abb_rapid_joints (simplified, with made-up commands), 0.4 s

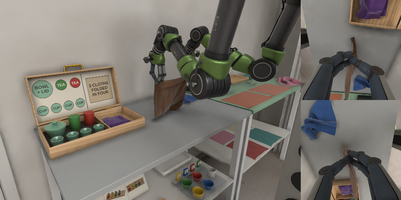R joints -15 7 115 -11 -84 -166, 532 -119 1069, 0 0 -100, -100 3 0, 0, tips 0 -7 146, 12 5 147, -12 5 146. L joints -17 7 115 -12 -83 -164, 532 105 1069, 0 -1 -100, 100 2 0, 0, tips 0 3 142, 12 -5 145, -12 -5 145. Torso joints 768. Base. Camera -192 709 1290, 75 -58 -32, -61 -79 -1
T_ROB_R: MoveAbsJ [-15.3,7.0,115.3,-10.8,-83.5,-165.8], v10, fine, tool0;
T_ROB_R: g_MoveTo 0.0;
T_ROB_R: Set_thumb [0.0,-6.7,145.7];
T_ROB_R: Set_index [11.5,5.3,146.9];
T_ROB_R: Set_middle [-11.5,4.8,146.4];
T_ROB_L: MoveAbsJ [-17.1,7.4,114.8,-11.6,-83.4,-164.3], v10, fine, tool0;
T_ROB_L: g_MoveTo 0.0;
T_ROB_L: Set_thumb [0.0,3.3,141.6];
T_ROB_L: Set_index [11.5,-4.7,144.8];
T_ROB_L: Set_middle [-11.5,-5.3,145.2];
Set_torso [767.8];
Set_base [0.0,0.0,0.0];

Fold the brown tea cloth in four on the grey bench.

T_ROB_R: MoveAbsJ [-17.7,2.7,128.5,-12.4,-92.8,-165.4], v150, fine, tool0;
T_ROB_R: Set_thumb [0.0,17.5,131.5];
T_ROB_R: Set_index [11.5,-13.1,137.4];
T_ROB_R: Set_middle [-11.5,-13.2,137.3];
T_ROB_L: MoveAbsJ [-20.0,3.2,127.9,-13.8,-92.8,-163.5], v150, fine, tool0;
T_ROB_L: Set_thumb [0.0,-10.4,134.3];
T_ROB_L: Set_index [11.5,8.2,138.6];
T_ROB_L: Set_middle [-11.5,8.3,138.6];
Set_base [0.1,-0.2,0.0];
